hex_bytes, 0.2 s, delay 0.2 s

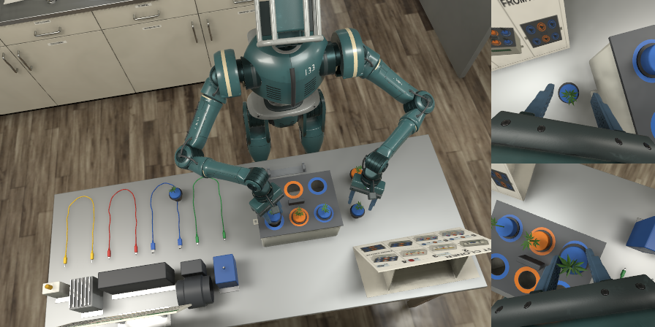R -16 1394 478, 23 94 -25, -75 0 -67, 45. L 305 1480 542, -15 93 -35, -93 -1 37, 66. Base. Camera 1617, -7 90 44, 100 8 0

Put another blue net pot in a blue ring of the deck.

8057FF806800800800AE8800800800800800800671800800800
